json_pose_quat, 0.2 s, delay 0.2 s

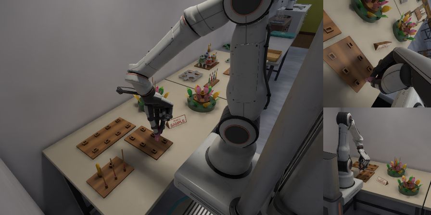R 388 38 128, -33 25 -91, 18 -93 -32, 0, tips 22 56 177, 33 76 178, 9 74 178, -14 58 82, -30 58 74. Base. Camera -41 508 698, 53 -62 -57, -76 -65 -1
{"arm": {"position": [0.388, 0.038, 0.128], "rotation": [0.148, -0.970, -0.114, 0.153], "gripper": 0.000, "thumb": [0.022, 0.056, 0.177], "index": [0.033, 0.076, 0.178], "middle": [0.009, 0.074, 0.178], "ring": [-0.014, 0.058, 0.082], "little": [-0.030, 0.058, 0.074]}, "base": [0.000, 0.000, 0.000]}

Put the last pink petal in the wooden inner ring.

{"arm": {"position": [0.406, -0.056, 0.142], "rotation": [0.108, -0.928, -0.307, 0.182], "thumb": [0.023, 0.068, 0.173], "index": [0.032, 0.071, 0.176], "middle": [0.008, 0.067, 0.175], "ring": [-0.014, 0.060, 0.080], "little": [-0.031, 0.059, 0.072]}}
